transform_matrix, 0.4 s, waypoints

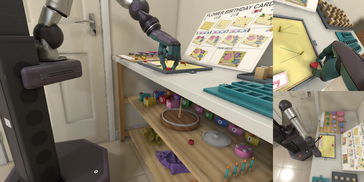R 222 -492 805, 0 -4 -100, 7 -100 4, 10, tips 15 29 125, 15 63 125, 7 44 71, -10 41 63, -22 40 57. Base. Camera -352 -697 901, 81 50 -31, 52 -85 0
matrix: 0.998 0.067 0.005 0.222 0.067 -0.997 -0.042 -0.492 0.002 0.042 -0.999 0.805; gripper: 0.010; thumb: 0.015 0.029 0.125; index: 0.015 0.063 0.125; middle: 0.007 0.044 0.071; ring: -0.010 0.041 0.063; little: -0.022 0.040 0.057
base: 0.000 0.000 0.000

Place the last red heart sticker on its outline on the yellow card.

gripper: 0.012; thumb: 0.015 0.027 0.125; index: 0.015 0.065 0.126; middle: 0.007 0.044 0.072; little: -0.021 0.040 0.057
